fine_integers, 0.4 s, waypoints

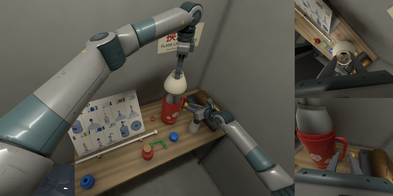R 716 -200 131, 72 46 -52, 54 -84 0, 37. L 699 -87 400, 0 0 -100, 99 -13 0, 56. Base. Camera 137 6 767, 70 8 -71, 12 -99 0
71637,-19972,13098,-24219,-7073,-13537,3723,69891,-8669,39969,-23609,-20724,-49,5644,0,0,0

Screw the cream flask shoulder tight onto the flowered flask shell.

75394,-17585,10466,-24277,-7144,-13435,3723,69902,-8561,33213,-23596,-20725,-39,4653,21,-68,-4
